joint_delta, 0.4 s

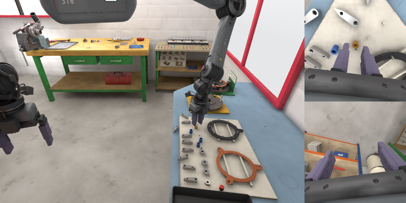R joints 65 56 -95 126 -77 -26 157, 307 -243 259, 0 0 -100, 0 100 0, 94. L joints 14 74 -86 101 -20 -25 103, 151 433 54, 0 0 -100, -10 100 0, 28. Torso joints 617. Base. Camera 753 -5 613, -82 25 -52, 30 95 -1

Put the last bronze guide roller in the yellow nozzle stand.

L498496499495504501497500 B500500500
